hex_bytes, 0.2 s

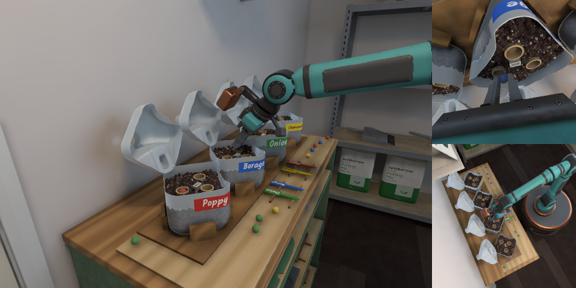R 64 294 773, -49 82 30, -52 0 -85, 17. Camera 436, -1 36 93, 100 2 0

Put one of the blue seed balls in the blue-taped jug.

80D7E182C800800800DDE
